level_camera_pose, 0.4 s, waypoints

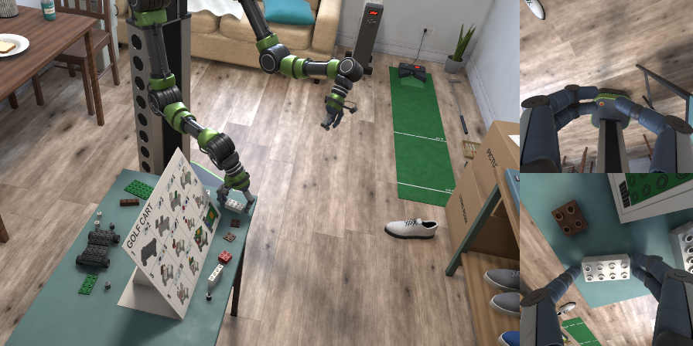R 25 1122 1149, 0 100 0, -91 0 42, 74, tips 0 -46 146, 12 45 147, -12 45 147. L 368 972 1451, 0 100 0, -58 0 -82, 20, tips 0 19 129, 12 -18 131, -12 -18 131. Base. Camera 1142, 7 64 76, 99 -10 0
R506781537500600500409500542074t500500500i500500500m500500500 L592743613500600500442500418020t500500500i500500500m500500500 B500500500

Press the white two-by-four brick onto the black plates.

R506782537500600500409500542066t500505495i500495494m500496494 L592743613500600501442500418021
